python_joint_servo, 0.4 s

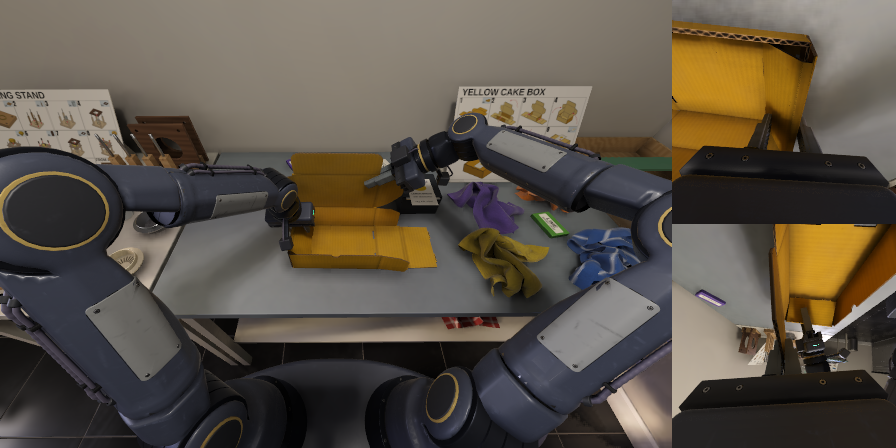R joints 29 28 45 87 13 58 -93, 516 -84 194, 14 79 -60, -98 1 -21, 2. L joints -26 25 -8 108 -29 36 37, 485 100 52, 33 -8 -94, 3 100 -7, 35. Torso joints 382. Base. Head 0 50. Camera 49 -1 592, 64 0 -77, 0 -100 0
right.servo_j([0.512, 0.496, 0.779, 1.527, 0.219, 1.008, -1.625])
right.gripper.move(0.002)
left.servo_j([-0.453, 0.439, -0.144, 1.890, -0.509, 0.627, 0.642])
left.gripper.move(0.035)
torso.move(0.382)
base.move(0.000, 0.000, 0.000)
head.move(-0.002, 0.873)

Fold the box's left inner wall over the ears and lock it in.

right.servo_j([0.508, 0.506, 0.776, 1.517, 0.214, 1.031, -1.622])
right.gripper.move(0.000)
left.servo_j([-0.561, 0.497, -0.259, 1.926, -0.665, 0.546, 0.825])
left.gripper.move(0.027)
